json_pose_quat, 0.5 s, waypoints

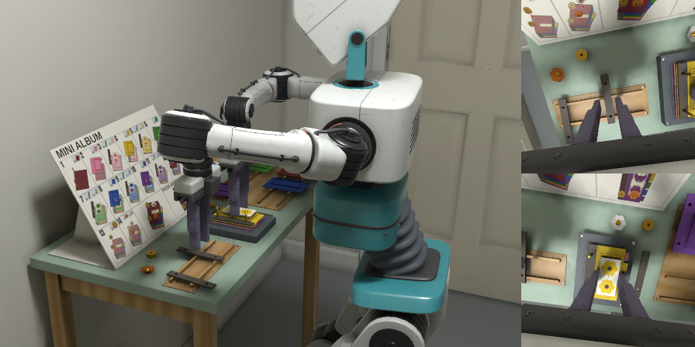R 356 -27 41, 0 0 -100, -8 -100 0, 39. L 379 169 39, 0 0 -100, -12 -99 0, 30. Base. Camera -188 1409 728, 30 -88 -36, -95 -32 0
{"right": {"position": [0.356, -0.027, 0.041], "rotation": [0.002, 0.999, -0.041, 0.002], "gripper": 0.039}, "left": {"position": [0.379, 0.169, 0.039], "rotation": [0.001, -0.998, 0.058, -0.001], "gripper": 0.030}, "base": [0.000, 0.000, 0.000]}

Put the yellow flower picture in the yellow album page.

{"right": {"position": [0.358, -0.028, 0.035], "gripper": 0.049}}
